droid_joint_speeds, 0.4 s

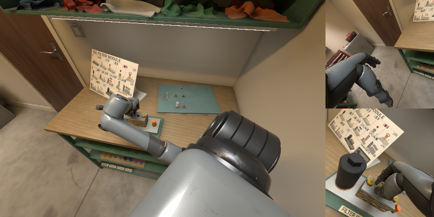R joints 8 7 -18 113 -31 -104 68, 511 -262 117, 8 -4 -100, 52 -85 7, 4, tips 17 34 123, 24 55 124, 6 55 123, -14 43 56. L joints 20 47 -7 128 39 -97 36, 540 274 255, 0 0 -100, -100 0 0, 96, tips 17 13 122, 29 -106 123, 6 -107 125, -18 -107 121. Torso joints 731. Base. Head -48 48. Camera 100 -57 624, 45 -50 -74, -74 -67 0

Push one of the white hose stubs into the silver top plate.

[0.06, -0.01, 0.02, 0.06, -0.01, -0.10, -0.06, 1.00, 0.000, 0.000, 0.000, 0.000, 0.000, 0.000, 0.000, 0.000, 0.000, 0.000, 0.000, 0.000, -0.02, 0.00, 0.02, 0.02, 0.00, 0.00, 0.00, 0.00, 0.000, 0.000, 0.000, 0.000, 0.000, 0.000, 0.000, 0.000, 0.000, 0.000, 0.000, 0.000, 0.000, 0.000, 0.000, 0.000, 0.00, 0.00]
